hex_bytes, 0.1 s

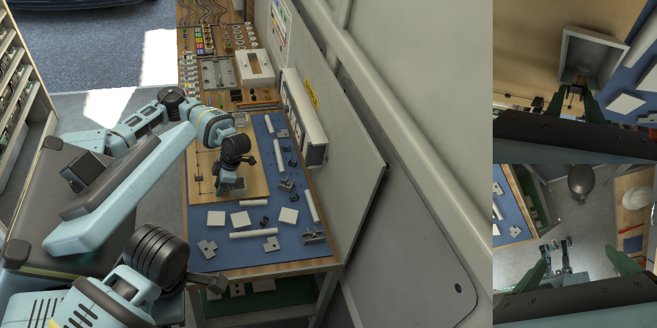R -123 670 267, 0 100 0, 14 0 -99, 110. L -91 969 814, -31 95 -4, 15 0 -99, 34. Base. Camera 1009, 0 72 69, 100 -1 0

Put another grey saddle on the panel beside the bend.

80080080080080080000082E80F73A80981A7EEAFF800800800
